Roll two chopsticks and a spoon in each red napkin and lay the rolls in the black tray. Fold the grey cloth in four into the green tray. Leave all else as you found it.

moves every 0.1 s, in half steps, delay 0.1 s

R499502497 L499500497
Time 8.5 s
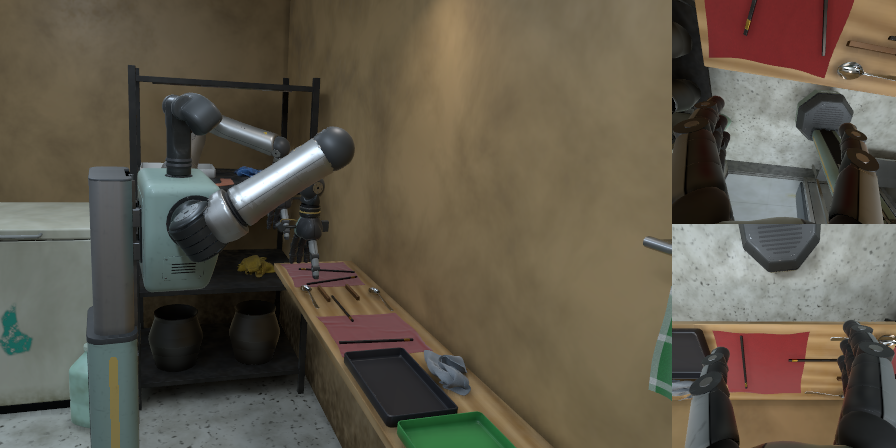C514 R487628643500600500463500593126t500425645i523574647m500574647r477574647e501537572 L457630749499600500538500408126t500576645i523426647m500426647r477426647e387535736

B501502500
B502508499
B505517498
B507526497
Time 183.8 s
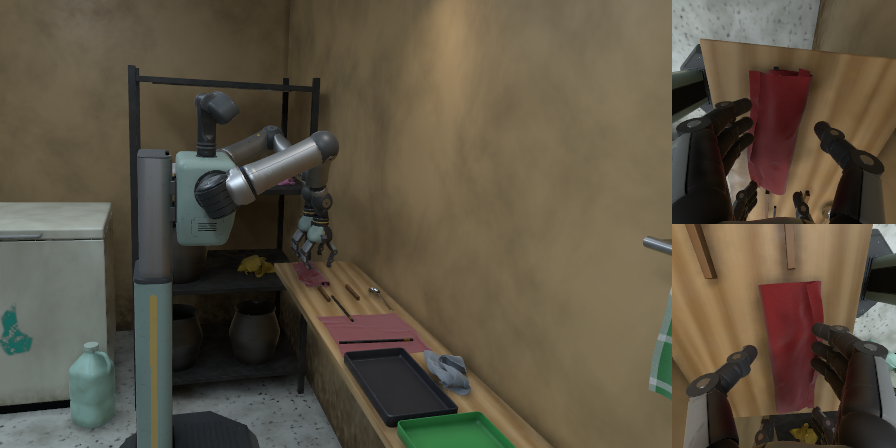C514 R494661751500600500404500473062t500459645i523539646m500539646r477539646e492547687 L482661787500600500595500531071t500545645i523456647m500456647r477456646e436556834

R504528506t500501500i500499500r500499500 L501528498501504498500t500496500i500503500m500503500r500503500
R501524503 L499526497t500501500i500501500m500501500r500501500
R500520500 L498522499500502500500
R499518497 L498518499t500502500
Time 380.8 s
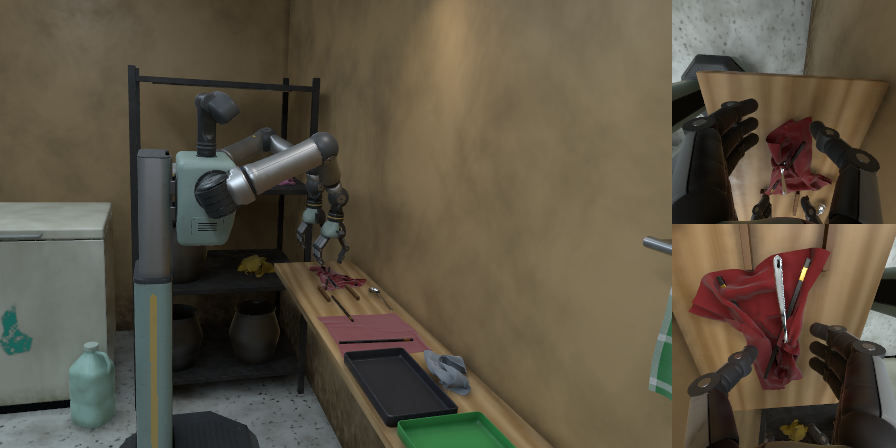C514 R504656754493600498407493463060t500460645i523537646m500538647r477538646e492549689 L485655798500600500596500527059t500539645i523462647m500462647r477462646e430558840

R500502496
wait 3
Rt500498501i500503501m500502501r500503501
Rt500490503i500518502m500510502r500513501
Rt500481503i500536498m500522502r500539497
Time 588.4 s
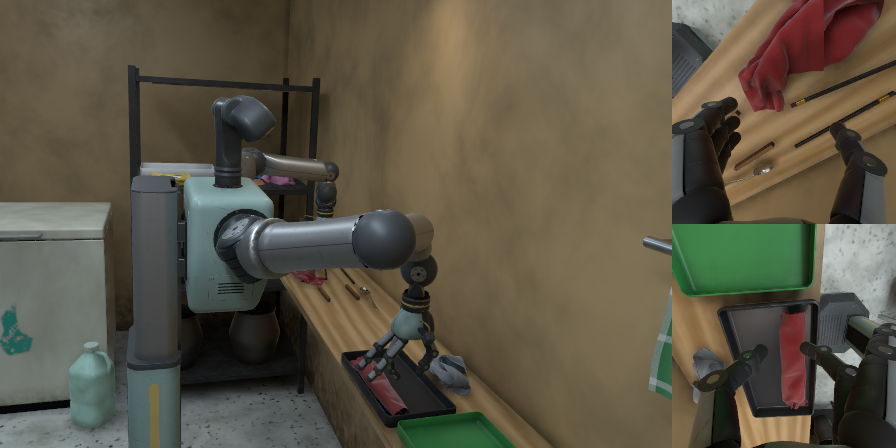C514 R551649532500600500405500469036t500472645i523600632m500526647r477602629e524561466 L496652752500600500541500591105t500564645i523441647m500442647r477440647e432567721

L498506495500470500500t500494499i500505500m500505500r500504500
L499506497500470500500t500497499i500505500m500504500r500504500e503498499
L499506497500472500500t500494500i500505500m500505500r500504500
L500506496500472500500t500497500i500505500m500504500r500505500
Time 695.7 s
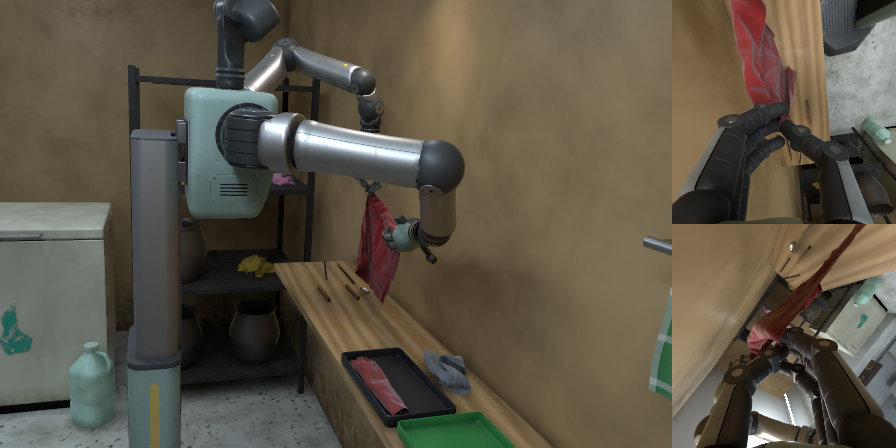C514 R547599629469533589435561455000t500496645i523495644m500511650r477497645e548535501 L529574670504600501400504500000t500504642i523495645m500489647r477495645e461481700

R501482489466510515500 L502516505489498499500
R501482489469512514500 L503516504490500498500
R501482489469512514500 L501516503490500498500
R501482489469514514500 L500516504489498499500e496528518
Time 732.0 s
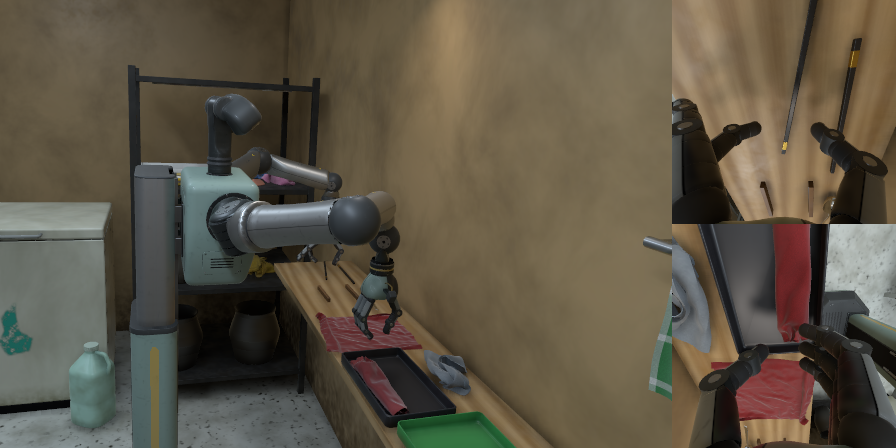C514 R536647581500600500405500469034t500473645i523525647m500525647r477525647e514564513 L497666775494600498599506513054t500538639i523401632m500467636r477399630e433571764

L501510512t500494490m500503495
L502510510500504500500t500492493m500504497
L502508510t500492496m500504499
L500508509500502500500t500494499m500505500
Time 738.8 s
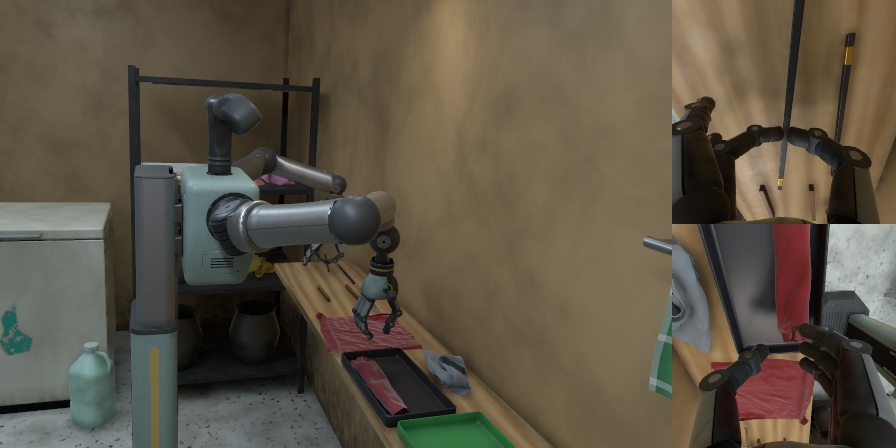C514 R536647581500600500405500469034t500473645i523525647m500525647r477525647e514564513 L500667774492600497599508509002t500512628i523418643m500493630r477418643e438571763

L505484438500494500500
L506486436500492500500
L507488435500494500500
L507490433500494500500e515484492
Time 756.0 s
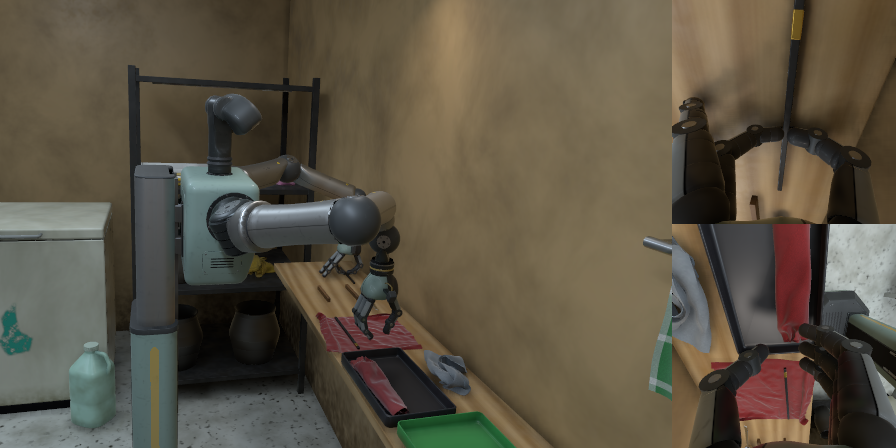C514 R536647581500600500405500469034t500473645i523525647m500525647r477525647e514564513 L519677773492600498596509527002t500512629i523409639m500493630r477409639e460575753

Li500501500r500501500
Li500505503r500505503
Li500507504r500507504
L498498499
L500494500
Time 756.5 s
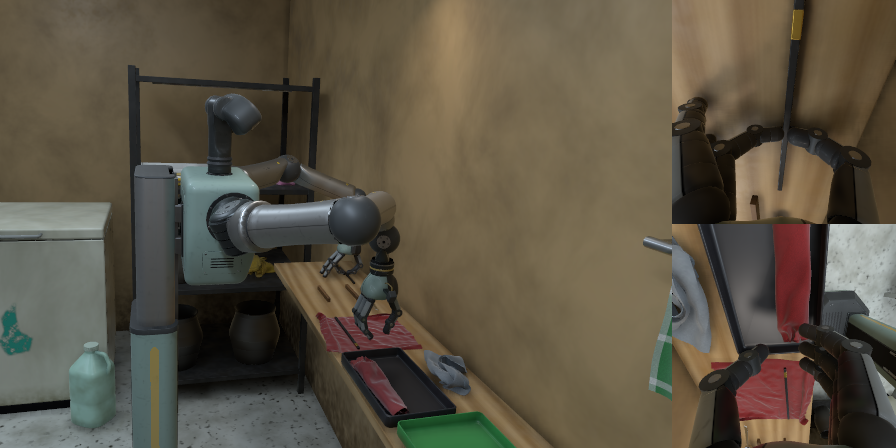C514 R536647581500600500405500469034t500473645i523525647m500525647r477525647e514564513 L519676773491600497596509527002t500512629i523413641m500493630r477414641e460575753

L500488500t500497498i500505502r500504502
L498482499
L498478499
L498478499
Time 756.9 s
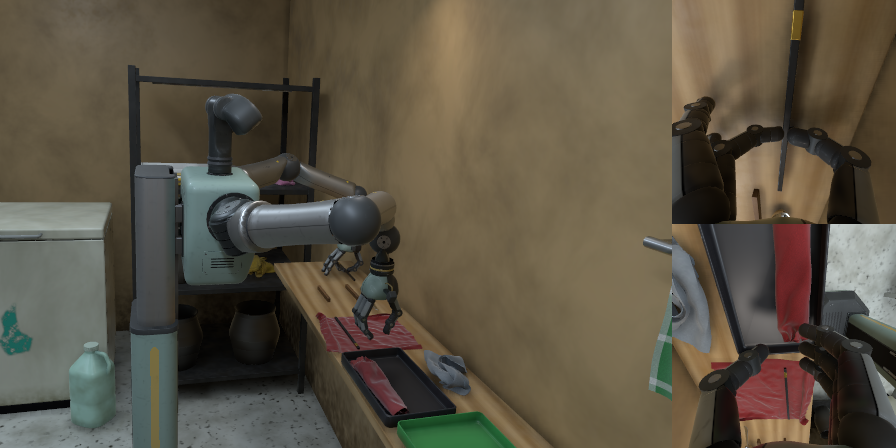C514 R536647581500600500405500469034t500473645i523525647m500525647r477525647e514564513 L519673773492600498596509527002t500512628i523418643m500493630r477417643e459573753

L498482499
L498484499
L498488499
hold
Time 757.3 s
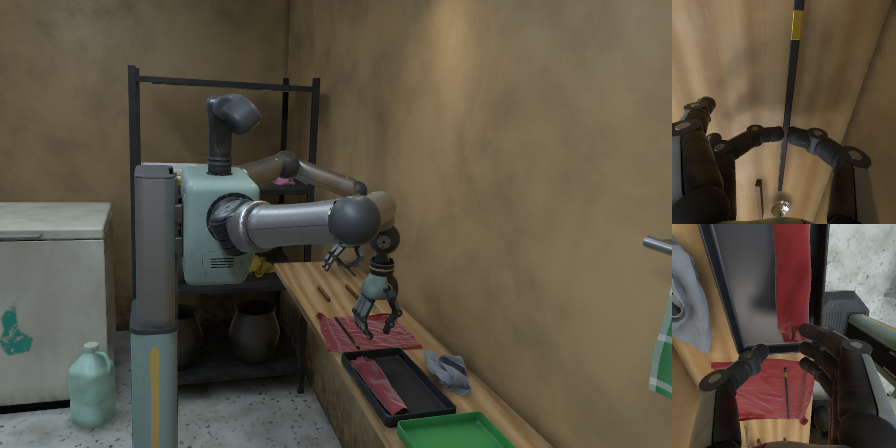C514 R536647581500600500405500469034t500473645i523525647m500525647r477525647e514564513 L519669773492600498596509527002t500512628i523418643m500493630r477417643e458571754

hold
hold
L500494487
L500486476
L502480468
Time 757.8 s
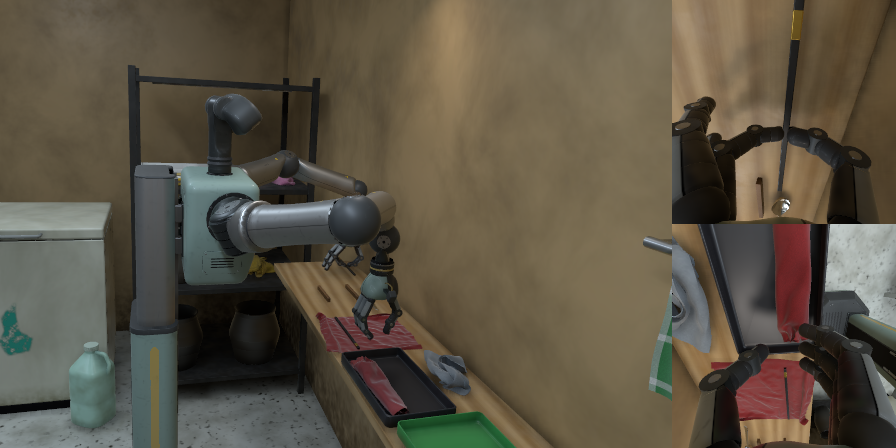C514 R536647581500600500405500469034t500473645i523525647m500525647r477525647e514564513 L519669772492600497596509527002t500512628i523418643m500493630r477417643e458571754

L502478463
L501478461
L501480456
L502484454
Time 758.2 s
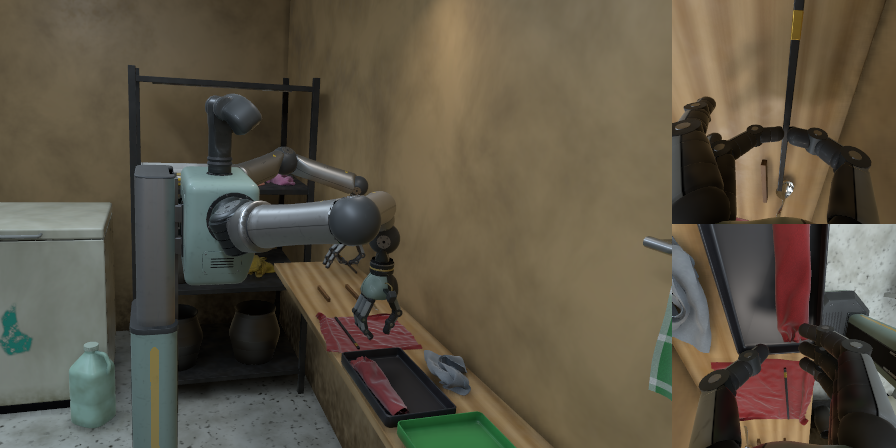C514 R536647581500600500405500469034t500473645i523525647m500525647r477525647e514564513 L520663763492600498596508527002t500512628i523418643m500493630r477417643e456567754

L503490451
L501496447e505488494
L500500445
L500500440
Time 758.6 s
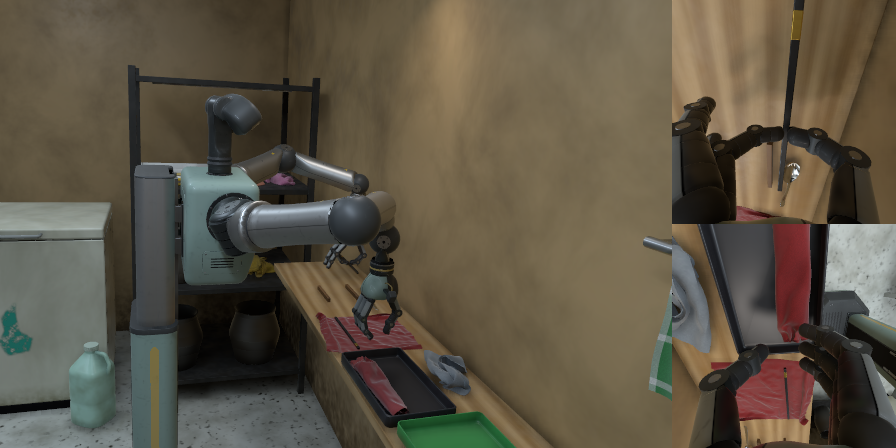C514 R536647581500600500405500469034t500473645i523525647m500525647r477525647e514564513 L520661752492600498596509527002t500512628i523418643m500493630r477417643e457565753

L497500437
L498502430498498499500
L497502428
L495500422
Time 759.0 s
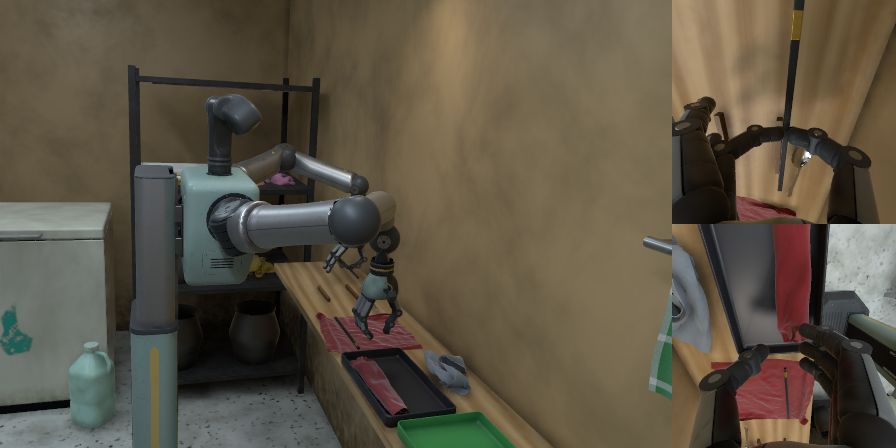C514 R536647581500600500405500469034t500473645i523525647m500525647r477525647e514564513 L521661738492600497596508528002t500512628i523418643m500493630r477417643e458565752

L496500420
L495502418499498502500e525488481
L494502415e528476473
L495500416e528480473
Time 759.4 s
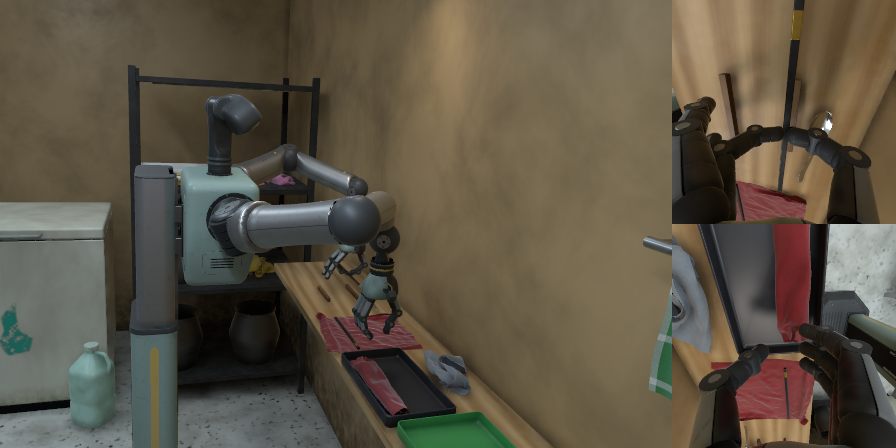C514 R536647581500600500405500469034t500473645i523525647m500525647r477525647e514564513 L520661722492600497595509529002t500512628i523418643m500493630r477417643e461564750

L494500415e531490472
L494502415
L495502416500498500500
L498500420
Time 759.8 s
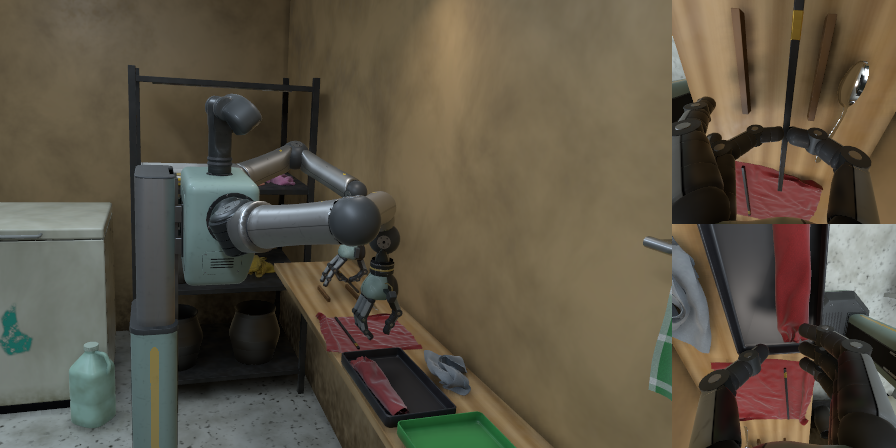C514 R536647581500600500405500469034t500473645i523525647m500525647r477525647e514564513 L519661701492600498595509529002t500512628i523418643m500493630r477417643e470562742

L496500419
L497502421
L499502427
L500500429498498499500e532498460
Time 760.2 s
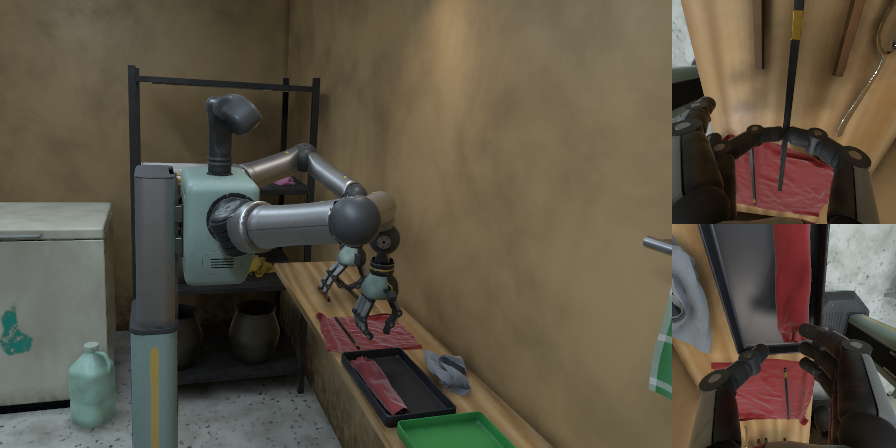C514 R536647581500600500405500469034t500473645i523525647m500525647r477525647e514564513 L519661684492600498595509530002t500512628i523418643m500493630r477417643e478563734

L501500432e531496457
L503500437
L505502443
L507504448
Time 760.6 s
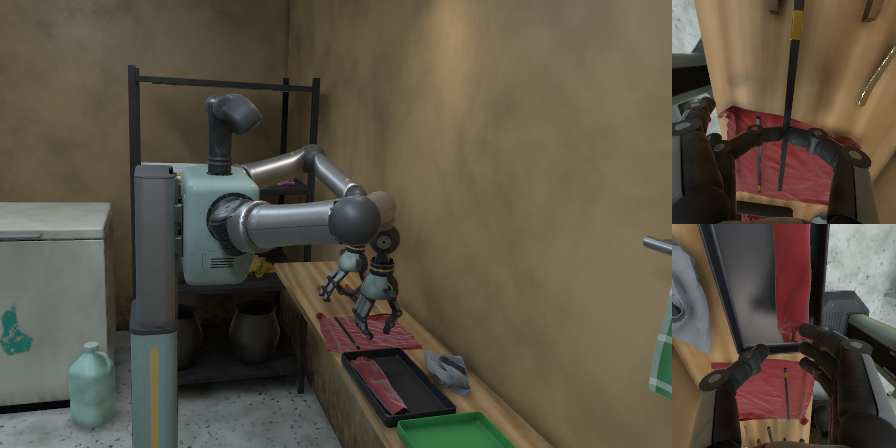C514 R536647581500600500405500469034t500473645i523525647m500525647r477525647e514564513 L520661669492600497595509531002t500512628i523418643m500493630r477417643e485563725

L508504446
L509506444
L509510444
L510514447
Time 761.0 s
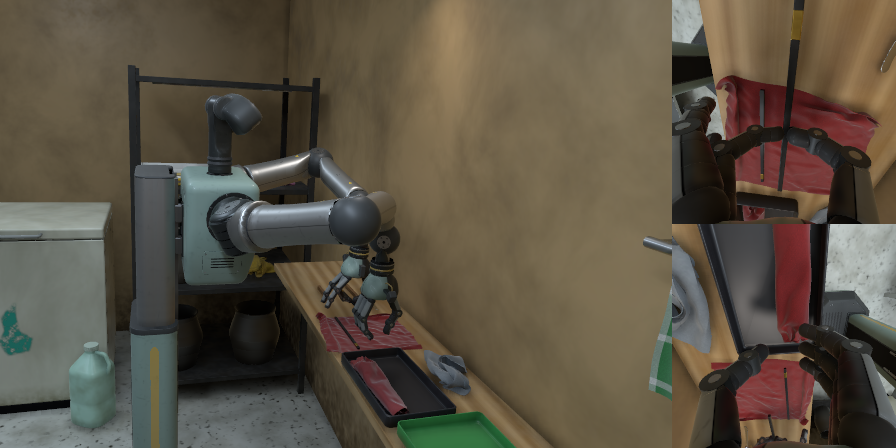C514 R536647581500600500405500469034t500473645i523525647m500525647r477525647e514564513 L522662657492600497595509531002t500512628i523418643m500493630r477417643e491564715

L511514448
L510516451
L508516455
L506516463
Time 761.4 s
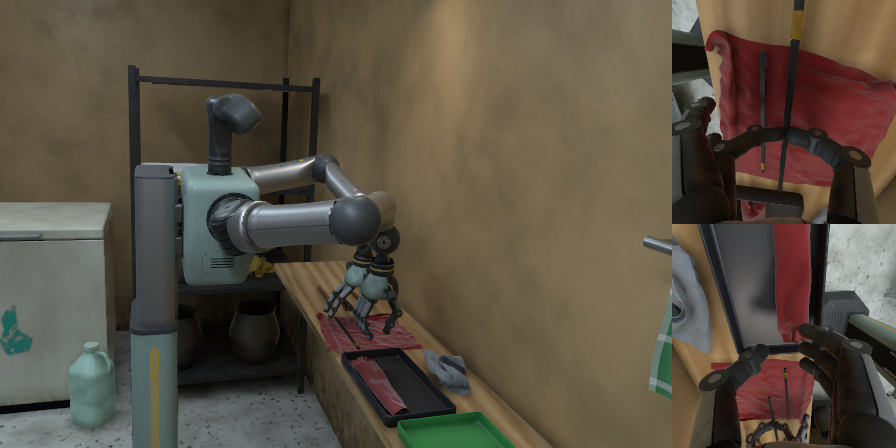C514 R536647581500600500405500469034t500473645i523525647m500525647r477525647e514564513 L525665645492600497595509531002t500512628i523418643m500493630r477417643e495568705

L504518469
L501518478
L502516487
L500514496e502502490
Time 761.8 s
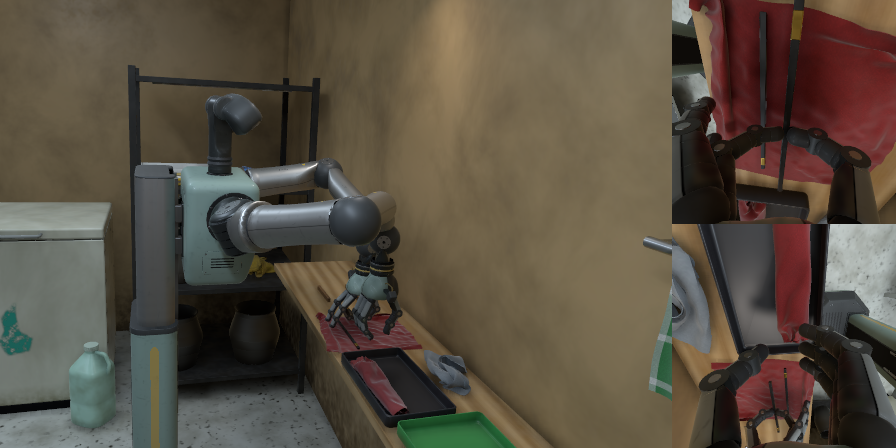C514 R536647581500600500405500469034t500473645i523525647m500525647r477525647e514564513 L526669639492600497595509531002t500512628i523418643m500493630r477417643e497570700

L498516499e502500492
L497518501e502506496
L497518501
L497516501
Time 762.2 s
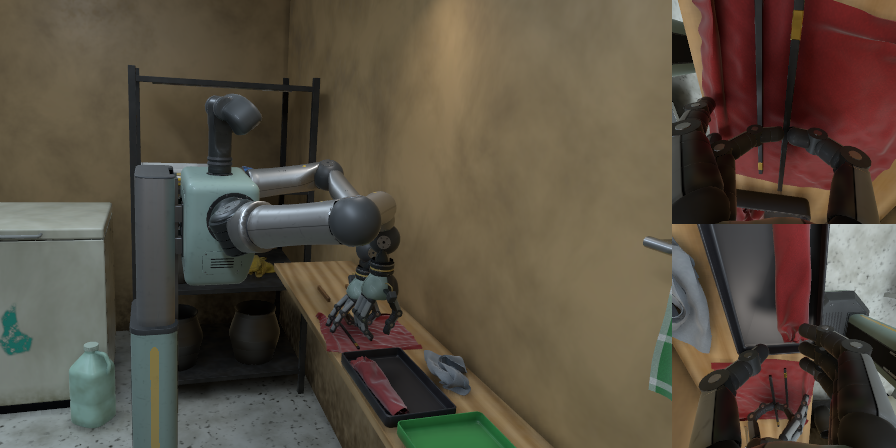C514 R536647581500600500405500469034t500473645i523525647m500525647r477525647e514564513 L526672638492600497595509531002t500512628i523418643m500493630r477417643e498571699

L499514502
L499512502
L497508501t500497499i500499500
Li500495498m500504498r500495498
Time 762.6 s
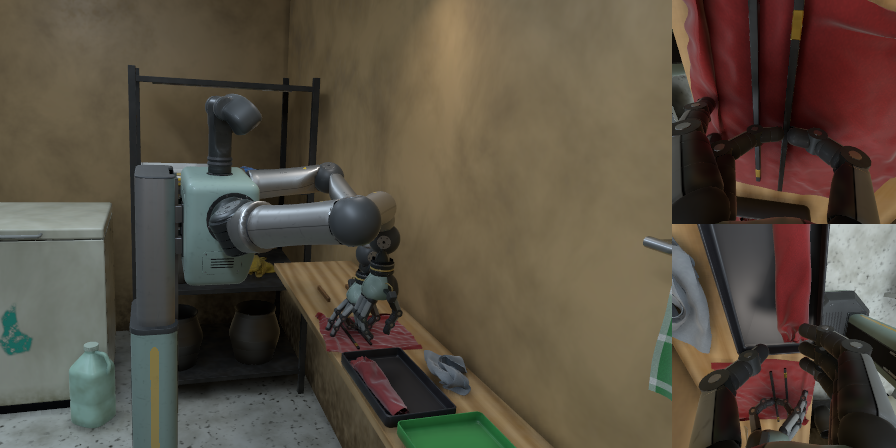C514 R536647581500600500405500469034t500473645i523525647m500525647r477525647e514564513 L527675638492600497595509531002t500512628i523418643m500493630r477417643e498573699

Lt500499500i500489494m500499499r500486492
Lt500501500i500485491m500497500r500484490
Li500487491m500497500
Li500490492m500497500r500493494
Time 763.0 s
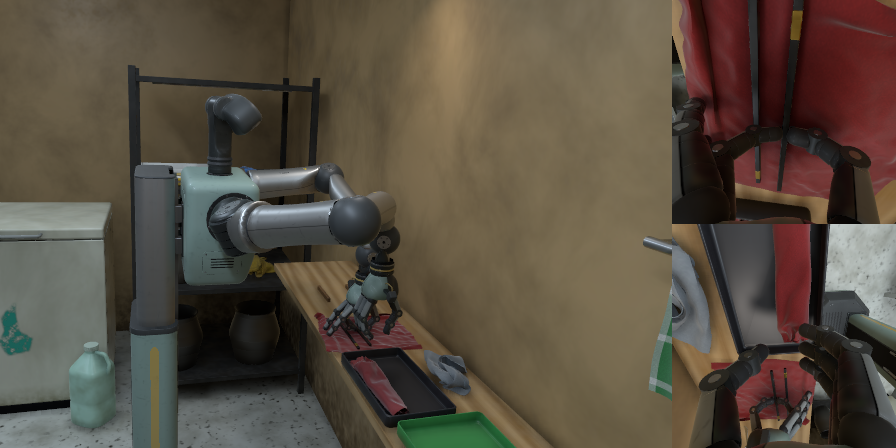C514 R536647581500600500405500469034t500473645i523525647m500525647r477525647e514564513 L526675638492600497595509531004t500512629i523408637m500491631r477405636e498573699

Lt500501500r500495496
Lt500502500m500498500
hold
Lt500503500i500496496m500498500
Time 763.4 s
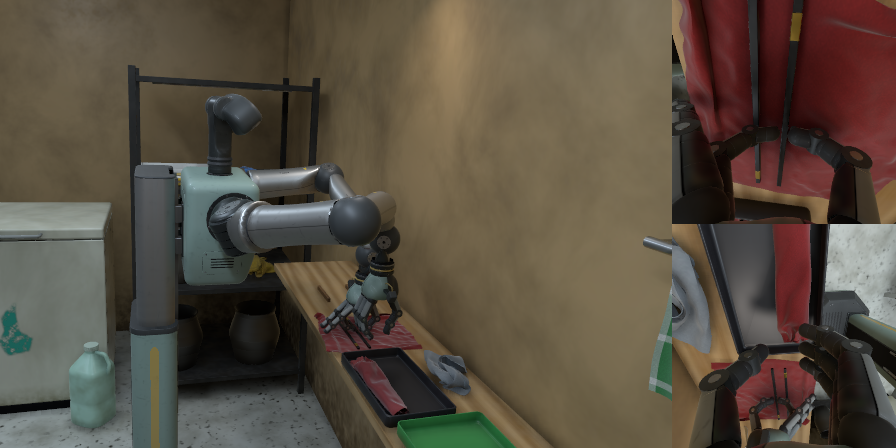C514 R536647581500600500405500469034t500473645i523525647m500525647r477525647e514564513 L526675638492600497595509531010t500515629i523401632m500487631r477397629e498573699

Lt500502500
hold
Lt500501500i500498498m500499500
Lt500502500m500498500
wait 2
Li500497498
L497494501
L497486501i500496496
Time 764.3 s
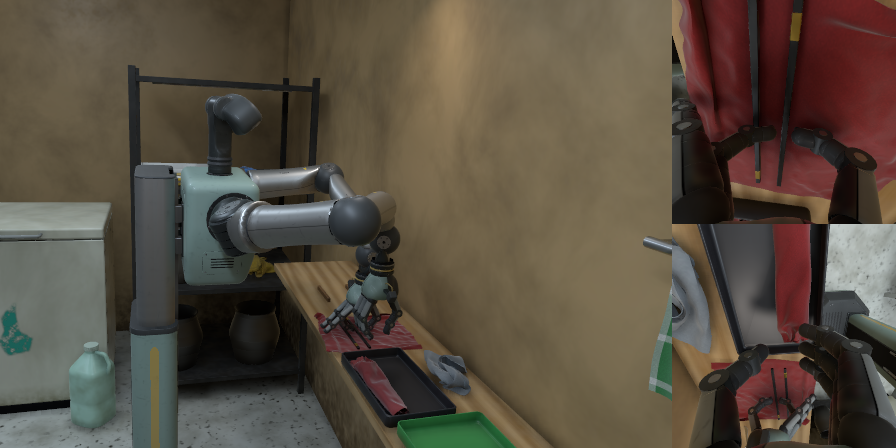C514 R536647581500600500405500469034t500473645i523525647m500525647r477525647e514564513 L526675638492600497595509531015t500517628i523401633m500484631r477397629e498573699

L499476502
L497468501
L497468501
L497476501
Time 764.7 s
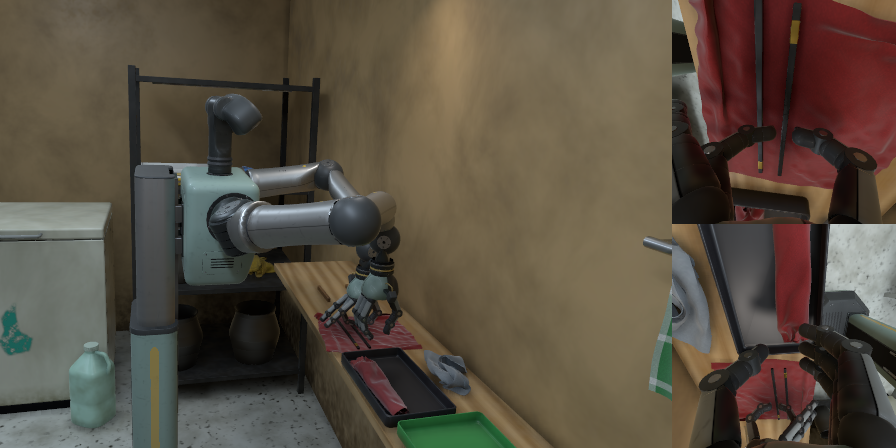C514 R536647581500600500405500469034t500473645i523525647m500525647r477525647e514564513 L526669638492600497595508531016t500518629i523398629m500484631r477397629e497569700

L497486501
hold
hold
hold
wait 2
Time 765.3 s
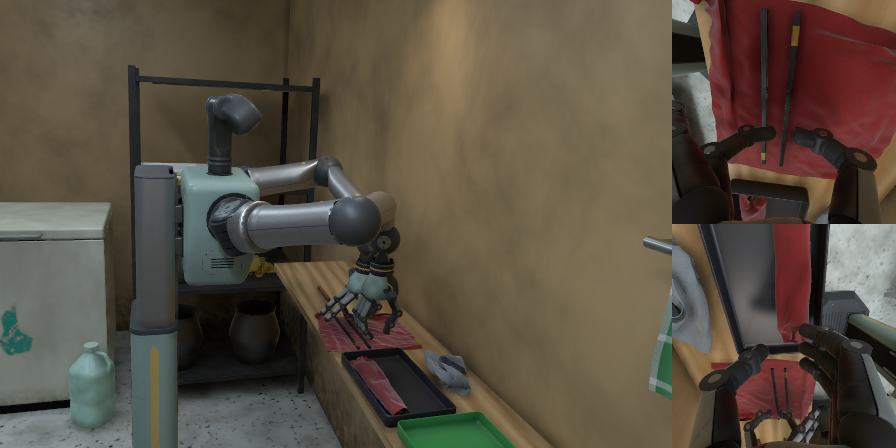C514 R536647581500600500405500469034t500473645i523525647m500525647r477525647e514564513 L526667638492600497595509531016t500518629i523398629m500484631r477397629e497568700

hold
L498502504
hold
L497500501
hold
L498500504
L499498517
L500494533500502500500
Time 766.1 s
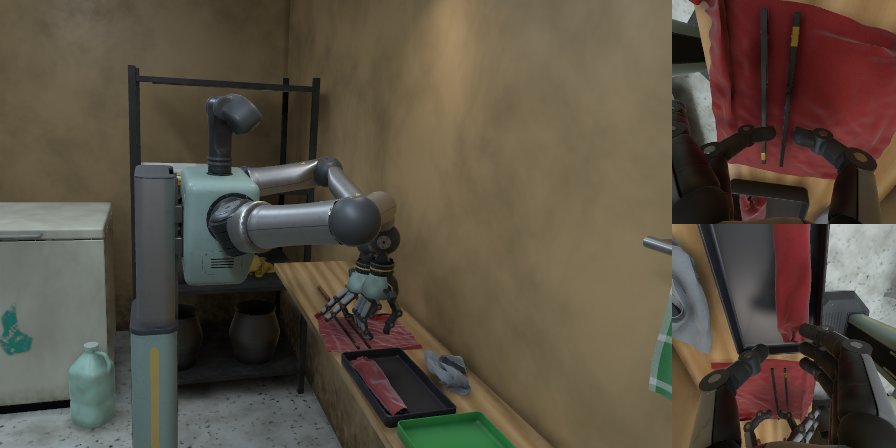C514 R536647581500600500405500469034t500473645i523525647m500525647r477525647e514564513 L527666639492600497595509531016t500518629i523398629m500484631r477397629e496568701

L501490545
L502488552500502500500
L503488555500504500500
L505488560
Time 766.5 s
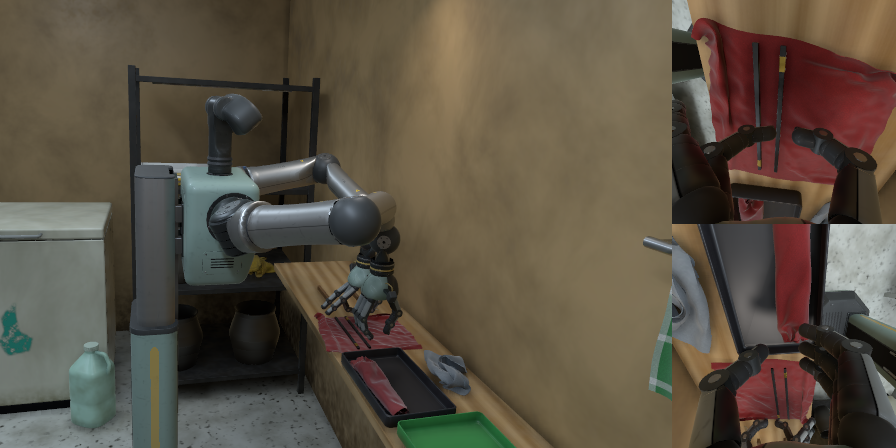C514 R536647581500600500405500469034t500473645i523525647m500525647r477525647e514564513 L527664649492600497595509529016t500518629i523398629m500484631r477397629e493565709

L503492559500502500500
L503494559500502500500
L506498558500502500500
L508500559500502500500e482488529
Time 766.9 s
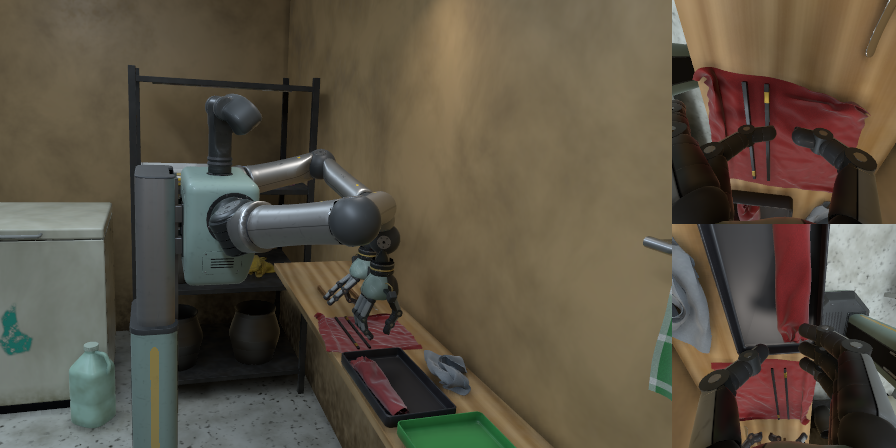C514 R536647581500600500405500469034t500473645i523525647m500525647r477525647e514564513 L528662660492600497596509527016t500518629i523398629m500484631r477397629e490564716

L508502563500502500500
L509502564
L509502566500502500500
L510502567501504498500
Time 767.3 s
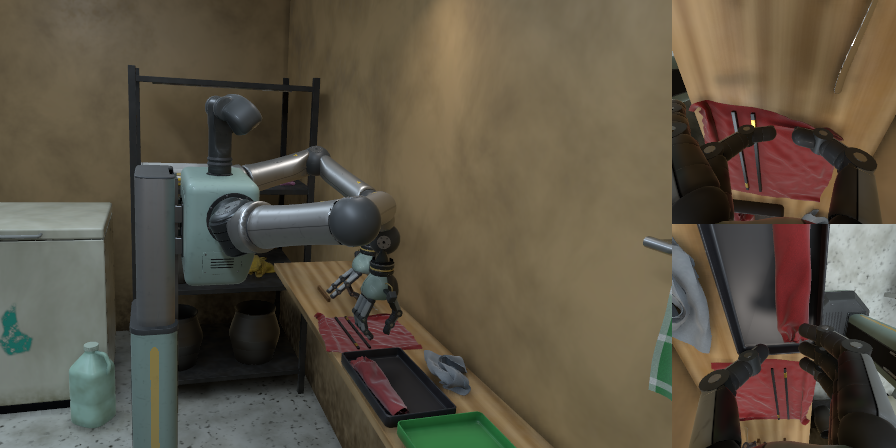C514 R536647581500600500405500469034t500473645i523525647m500525647r477525647e514564513 L531662674492600497596509526016t500518629i523398629m500484631r477397629e486563723

L511504570
L510504567500502500500
L509504564
L511504565500502500500
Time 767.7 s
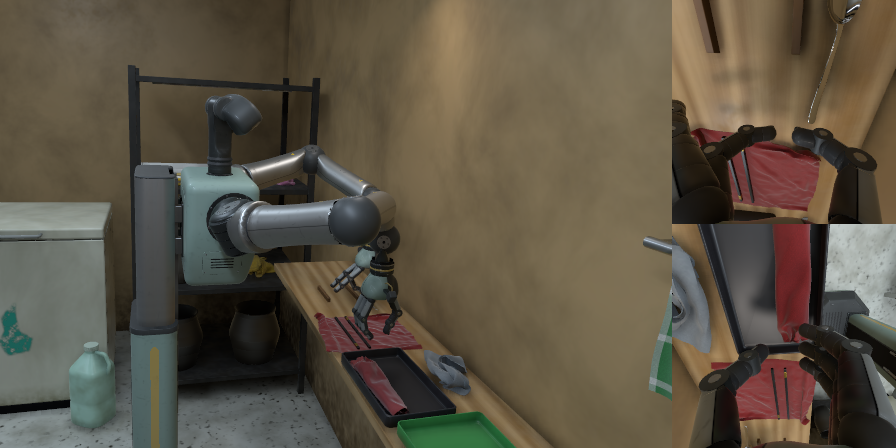C514 R536647581500600500405500469034t500473645i523525647m500525647r477525647e514564513 L533663689492600497597509524016t500518629i523398629m500484631r477397629e482563729

L509506560
L509506555501502498500
L509504546501502498500
L506504543500502500500
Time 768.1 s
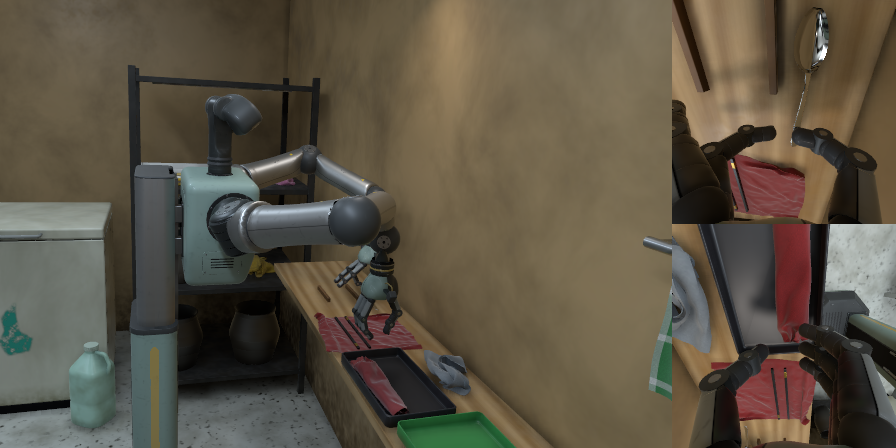C514 R536647581500600500405500469034t500473645i523525647m500525647r477525647e514564513 L536664702492600497597509522016t500518629i523398629m500484631r477397629e479563733

L504506533500502500500
L502508528500502500500
L501510521500502500500
L500510513501502498500
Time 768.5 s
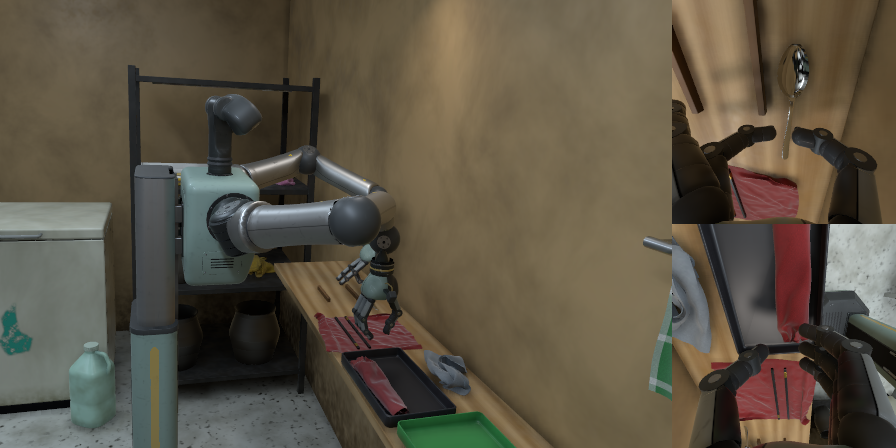C514 R536647581500600500405500469034t500473645i523525647m500525647r477525647e514564513 L538665711492600497597509521016t500518629i523398629m500484631r477397629e478564735

L500512509501502498500e501498498
L498512508500502500500
L498506504500502500500
hold
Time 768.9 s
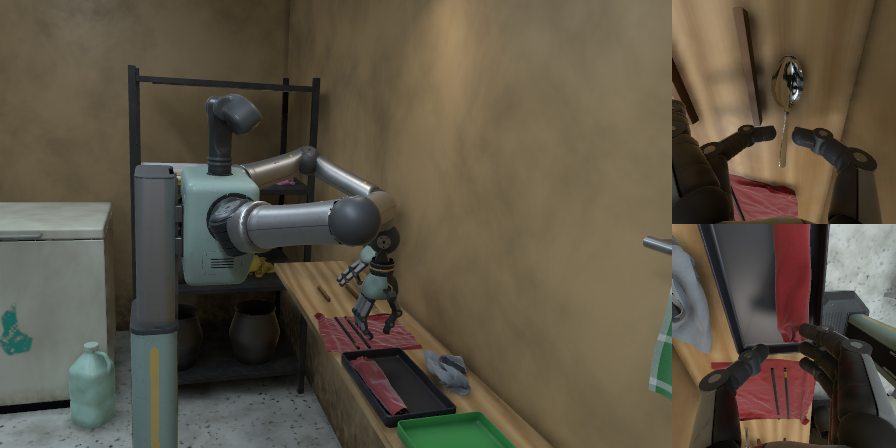C514 R536647581500600500405500469034t500473645i523525647m500525647r477525647e514564513 L538667713492600497598509519016t500518629i523398629m500484631r477397629e478564735

hold
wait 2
L498506499
L498512499500498500500
L499518497
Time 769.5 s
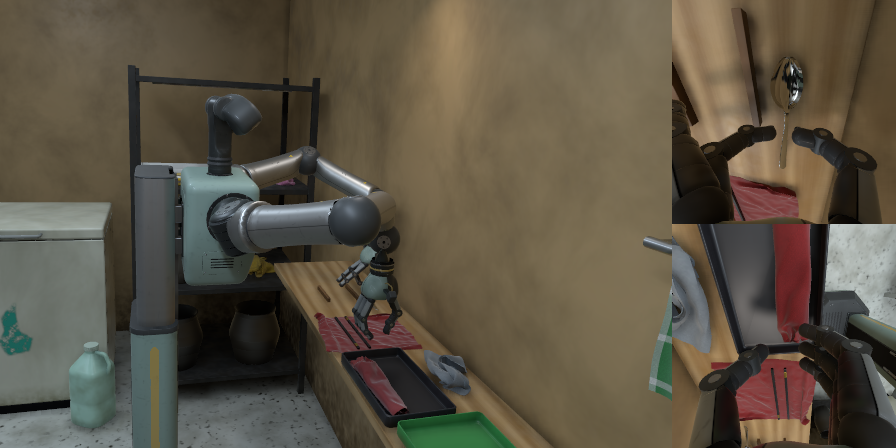C514 R536647581500600500405500469034t500473645i523525647m500525647r477525647e514564513 L538668713492600497598509519016t500518629i523398629m500484631r477397629e479565735

L499518497500496500500
L499516497
L498516499
L498514499
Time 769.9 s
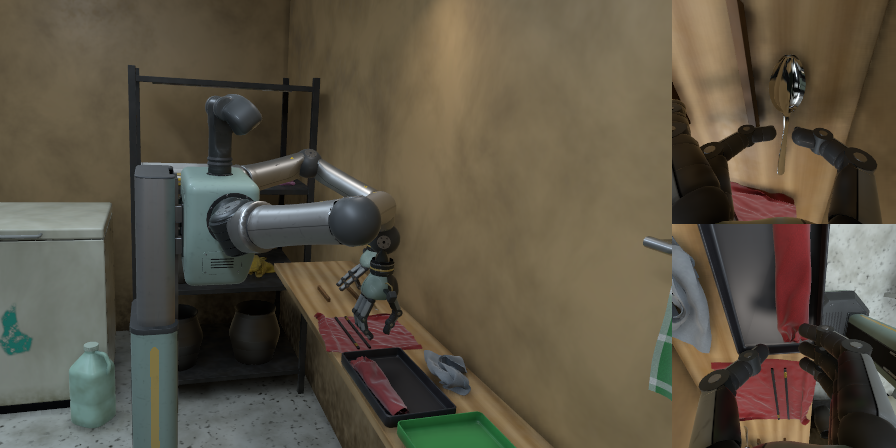C514 R536647581500600500405500469034t500473645i523525647m500525647r477525647e514564513 L538671712492600497597509521016t500518629i523398629m500484631r477397629e479567734

L500512500
L498512499
L497512501
L497508501
